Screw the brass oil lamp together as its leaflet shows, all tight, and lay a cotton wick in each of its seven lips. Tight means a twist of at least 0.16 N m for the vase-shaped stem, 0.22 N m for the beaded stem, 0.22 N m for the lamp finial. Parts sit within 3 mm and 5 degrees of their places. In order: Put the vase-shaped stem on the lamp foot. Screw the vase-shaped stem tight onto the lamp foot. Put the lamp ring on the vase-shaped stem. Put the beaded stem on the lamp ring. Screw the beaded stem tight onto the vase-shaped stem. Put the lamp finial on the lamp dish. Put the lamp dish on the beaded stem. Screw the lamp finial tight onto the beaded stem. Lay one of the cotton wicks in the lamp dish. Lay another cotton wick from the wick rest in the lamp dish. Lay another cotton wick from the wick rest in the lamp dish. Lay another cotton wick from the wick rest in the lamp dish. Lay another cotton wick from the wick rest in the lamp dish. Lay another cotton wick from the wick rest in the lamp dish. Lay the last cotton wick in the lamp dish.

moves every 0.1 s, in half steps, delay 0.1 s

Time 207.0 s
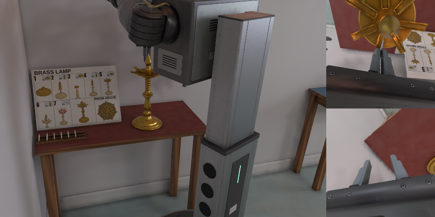C525 R534661678485595528486526404046e590558682 L481619640499600504402500480005e453531587

L503512501500506500500
L507530502499514498500
L507538502499516498500
L504530501
L500518500
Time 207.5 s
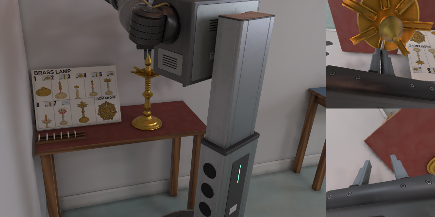C525 R534661679485595528486526404046e590558682 L483625640500600503401500487005e454535588

hold
hold
L500500500
hold
L500500500500500500510
L500500500500500500509
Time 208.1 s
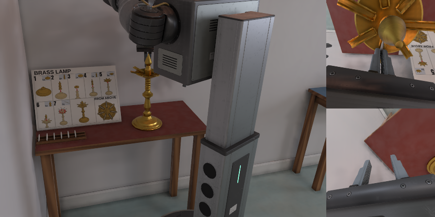C525 R534661679485595528486526404046e590558682 L483626640500600503401500488005e454536588

hold
hold
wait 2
L499474498500504500500
L494448496501512502500
L471428489501526504500
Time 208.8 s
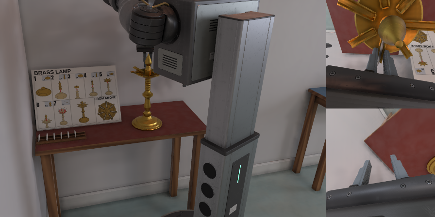C525 R534661679485595528486526404046e590558682 L483623640500600503401500490014e453533587

L444432482500540506500
L413454472501554508500e447442460
L391484463501564508500e434456454
L383514453500570511500e426474450
L392532448498574511500e430492453
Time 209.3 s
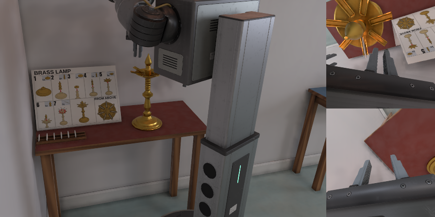C525 R535661679485595528486526404046e590558682 L467612635496600505403495525014e444522580

L403546444498578511500e437498457
L411552443496580512500
L417558441497580514500
L422562439495582515500
L429566441495580515500e446536464
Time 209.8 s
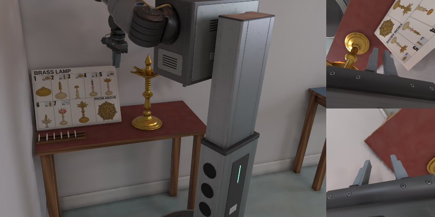C525 R534661679485595528486526404046e590558682 L443623622490599508441488580014e428521569

L431568440493582515500e435560456
L434570441491580516500e428584448
L434574441492582518500e436584447
L438576442490580519500e447576447
L440580441488582519500e455570448
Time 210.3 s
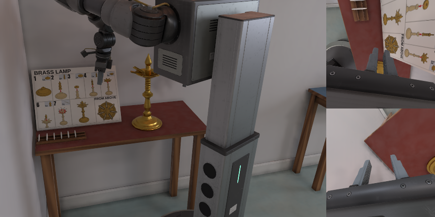C525 R534661679485595528486526404046e590558682 L426641607483598511507490599014e413536558

L443584444487578517500e458580443
L442588447487576517500e462588437
L445594448487574517500e469586439
L445602450485574518500e479588444
L452608456487568517500e490592448
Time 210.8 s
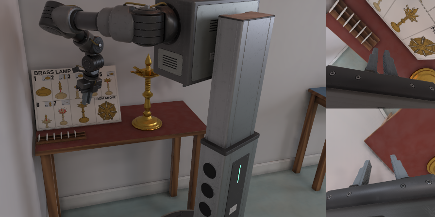C525 R534661679485595528486526404046e590558682 L412662593477596513568506573014e403556543

L458610462487562517500e498592454
L470598471490550514500e505580466
L483576483493536509500e509558484
L493542492498518505500
L499514498499508503500
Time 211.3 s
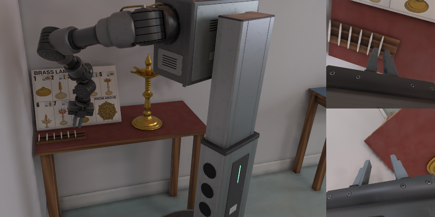C525 R534661678485595528486526404046e590558682 L402687585472595516592522533014e402576534

hold
hold
hold
L496516506
L491530510
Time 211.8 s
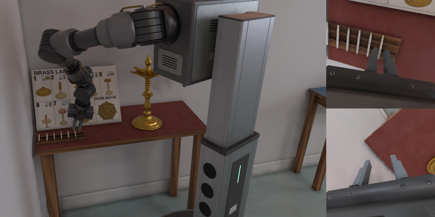C525 R534661678485595528486526404046e590558682 L402689585471594516593523530014e403577534

L490536508
L491530505e510526498
L496518501
L498506501
hold
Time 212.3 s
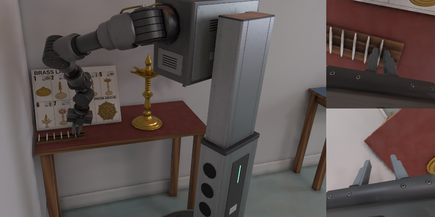C525 R534661678485595528486526404046e590558682 L400695586472595516593523530014e405583535

hold
L500502500500500500487
hold
hold
hold
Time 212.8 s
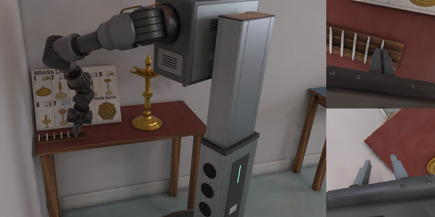C525 R534661678485595528486526404046e590558682 L400695586472595516593523530005e405583535

hold
hold
L500478500500502500500
L500454500498508501500
L501418502492520501500
L506392504487536500500
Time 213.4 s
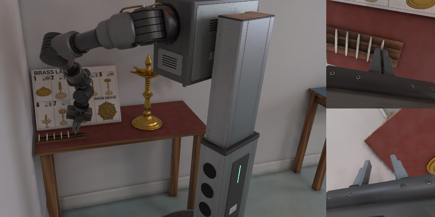C525 R534661679485595528486526404046e590558682 L400690586472595516594523527005e404580534

L508368510484548502500
L512364510479556501500
L516360515477564502500
Re500500500 L521366518477568502500e503384520
L529372526479570501500
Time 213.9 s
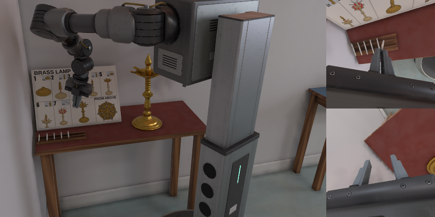C525 R534661679485595528486526404046e590558682 L404654589478597513593525473005e399550536

L535376532479572501500
L544380539478574499500
L553388545478576499500
L567400554480576499500
L577414564484576497500
